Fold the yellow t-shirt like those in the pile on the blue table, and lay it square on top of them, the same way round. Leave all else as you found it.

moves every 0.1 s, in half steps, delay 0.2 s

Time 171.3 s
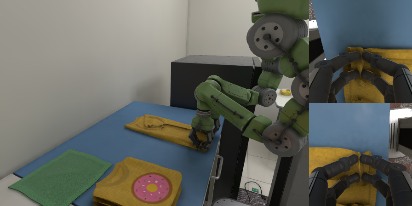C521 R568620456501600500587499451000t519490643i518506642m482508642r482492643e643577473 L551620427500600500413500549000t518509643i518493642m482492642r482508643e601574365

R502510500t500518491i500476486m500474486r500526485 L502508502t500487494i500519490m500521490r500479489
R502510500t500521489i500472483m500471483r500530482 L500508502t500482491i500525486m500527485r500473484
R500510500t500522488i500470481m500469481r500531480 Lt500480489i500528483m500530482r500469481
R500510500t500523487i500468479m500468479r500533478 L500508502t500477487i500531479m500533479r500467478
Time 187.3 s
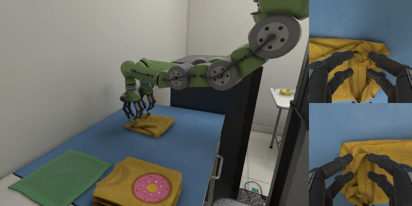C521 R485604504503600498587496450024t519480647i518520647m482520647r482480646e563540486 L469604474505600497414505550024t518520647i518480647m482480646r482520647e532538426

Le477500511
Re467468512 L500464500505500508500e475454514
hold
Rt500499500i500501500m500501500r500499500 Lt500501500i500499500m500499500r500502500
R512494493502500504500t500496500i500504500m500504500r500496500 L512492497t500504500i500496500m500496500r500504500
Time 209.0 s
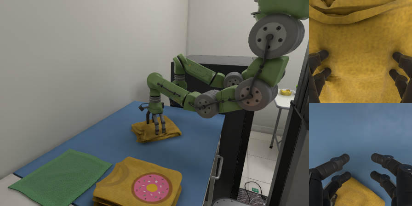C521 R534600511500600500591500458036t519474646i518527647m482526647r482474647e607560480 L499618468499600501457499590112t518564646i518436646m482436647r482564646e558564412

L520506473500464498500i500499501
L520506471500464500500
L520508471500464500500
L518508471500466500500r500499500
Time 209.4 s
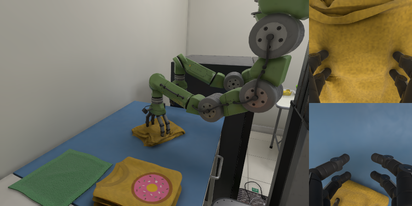C521 R534600511499600500591500458036t519474646i518527647m482526647r482474647e607560480 L501618463500600500437500577112t519564646i518436647m482436647r482564647e560566408

L518506471500466500500
L520506471500466500500t499500501
L520508473500466500500i500499499
L520508473500464500500
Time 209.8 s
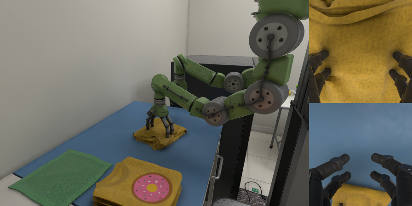C521 R534600511499600500591500458036t519474646i518527647m482526647r482474647e607560480 L504618458499600500420499560112t519564646i518436647m482436647r482564647e564568404

L518506471500464500500r500499500
L518506471498466500500t500499500m500499500
L518508471498466500500
L518506473500466500500
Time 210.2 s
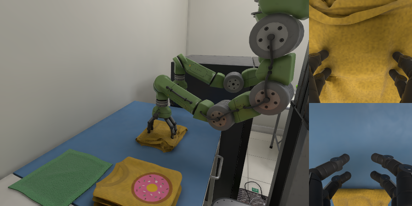C521 R534600511500600500591500458036t519474646i518527647m482526647r482474647e607560480 L507618453499600501408499538112t518564647i518436647m482436647r482564647e567571401

L520506471500466500500t501500499
L520506471500464500500
L518506473500464500500
L518508473498466500500
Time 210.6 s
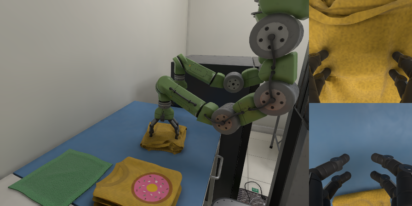C521 R534600511500600500591500458036t519474646i518527647m482526647r482474647e607560480 L510618448499600500401499515112t518564647i518436646m482436647r482563647e570573397

L518506473498466500500
L520506473498466500500
L520508473500466500500r500500499
L518508473500466500500
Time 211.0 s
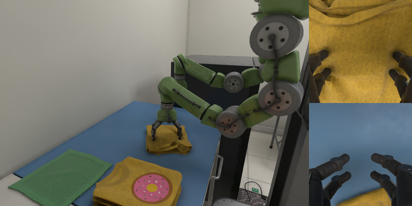C521 R534600511500600500591500458036t519474646i518527647m482526647r482474647e607560480 L513618443500600500400500490112t519564646i518436646m482436647r482563647e574574394

L518506473500464500500m500501500r500501500
L518506471498464500500t499500500m500501500
L518506471498466500500
L518508473498466500500
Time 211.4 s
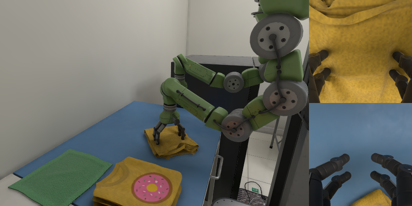C521 R534600511500600500591500458036t519474646i518527647m482526647r482474647e607560480 L516618439500600501406500466112t519564646i518436646m482436646r482564646e577576390

L518506473500466500500
L520506473500466500500
L520506473498466500500t501500501
L518506473498464500500
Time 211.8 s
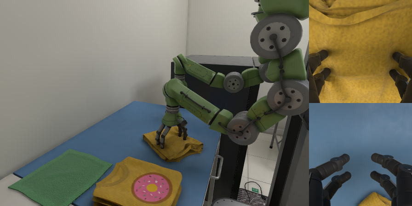C521 R534600511500600500591500458036t519474646i518527647m482526647r482474647e607560480 L518618434500600501417500445112t518564646i518436646m482435646r482564646e581577387

L518506473498464500500m500502501r500499501
L518506473498466500500i500500501
L518508473500466500500
L518508473500466500500t500501500i500501501
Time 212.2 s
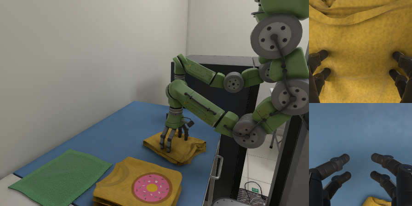C521 R534600511500600500591500458036t519474646i518527647m482526647r482474647e607560480 L521618429499600500433500426112t519564647i518435646m482435646r482564647e585578384

L518506473498466498500
L518508475498468498500
L511508483500478500500t500500499i500502500r500501499
Lt500497500i500504501m500505501r500497501
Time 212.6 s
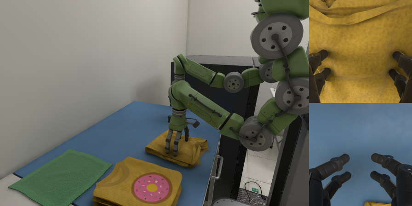C521 R534600511499600500591500458036t519474646i518527647m482526647r482474647e607560480 L524618424500600500452500412113t519564647i518435647m482436647r482563647e588579381

L504508496498498500500t500493501i500510502m500511502r500491502
Lt500493501i500510502m500511502r500490502
L504506496t500496501i500506501m500506501r500494501
L504508496t500499500i500502500m500502500r500498500
